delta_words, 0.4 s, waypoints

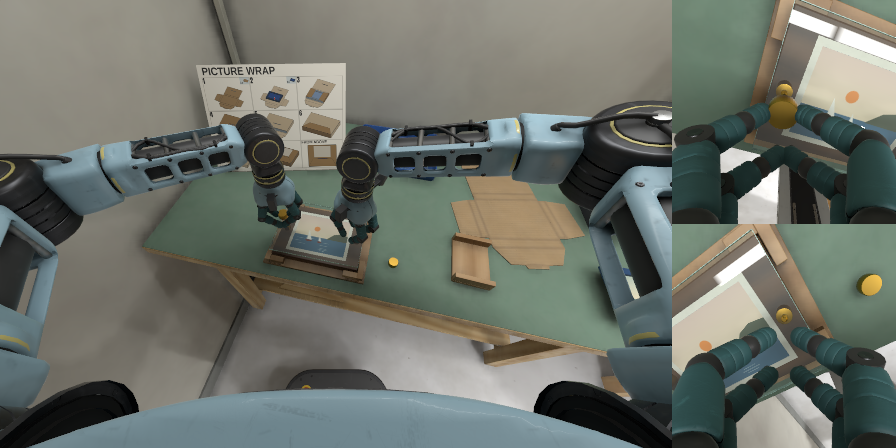R 40 482 315, 0 100 0, 72 0 -69, 10, tips 18 -13 131, 19 13 131, -19 13 131, -19 -13 131. L -129 482 351, 0 100 0, 100 0 8, 16, tips 18 15 130, 19 -17 130, -19 -4 126, -19 5 125. Base. Head 0 55. Camera 580, 0 82 57, 100 0 0

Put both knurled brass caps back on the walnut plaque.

R right 41 down 5 near 17 cw 23 open 32t500484500i500516500m500516500r500484500 L right 0 close 15t501470484i501546462m500531475r500469475 B500500500 E500499
